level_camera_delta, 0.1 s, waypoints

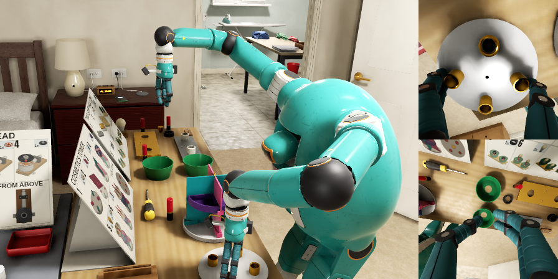R -151 423 1441, 0 100 -1, -44 0 90, 18, tips 0 -18 145, 12 17 146, -12 17 147. L 89 696 874, 1 100 -1, 26 0 97, 126, tips 0 77 144, 12 -79 144, -12 -77 145. Base. Camera 1524, 1 37 93, 100 -3 0

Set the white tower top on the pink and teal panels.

R500500501500500500501t500500500i500500500m500500499 L500500500500500500494t500494502i500509503m500508503 B500500500
